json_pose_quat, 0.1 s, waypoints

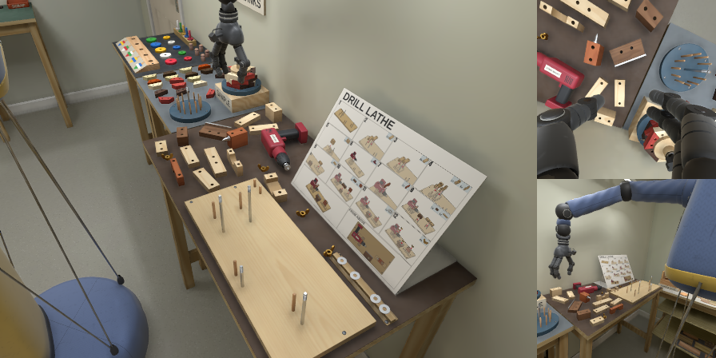R 804 38 209, -1 0 -100, -25 97 0, 72, tips 0 -48 177, 15 46 178, -15 46 178. Base. Camera 244 -1098 749, 41 66 -63, 85 -53 0
{"arm": {"position": [0.804, 0.038, 0.209], "rotation": [0.007, 0.128, -0.992, 0.000], "gripper": 0.072, "thumb": [0.000, -0.048, 0.177], "index": [0.015, 0.046, 0.178], "middle": [-0.015, 0.046, 0.178]}, "base": [0.000, 0.000, 0.000]}

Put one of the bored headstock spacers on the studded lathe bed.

{"arm": {"position": [0.836, 0.031, 0.148], "rotation": [0.004, 0.114, -0.994, -0.002], "gripper": 0.060, "thumb": [0.000, -0.042, 0.177], "index": [0.015, 0.040, 0.178], "middle": [-0.015, 0.040, 0.178]}, "base": [0.001, 0.000, -0.001]}
